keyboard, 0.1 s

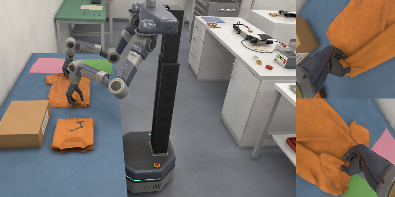R -471 893 1725, 47 88 11, -85 48 -20, 21, tips 15 29 124, 21 65 126, 4 65 125, -12 65 122, -28 68 110. L -359 896 1403, 49 87 6, 86 -49 12, 21, tips 15 -29 124, 21 -65 125, 4 -65 125, -12 -65 122, -28 -67 109. Base. Camera 1727, 4 52 85, 100 -7 0

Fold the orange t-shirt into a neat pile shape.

R> a5 r11 k1 j3 z8 L> a6 r12 e1 j3 z8
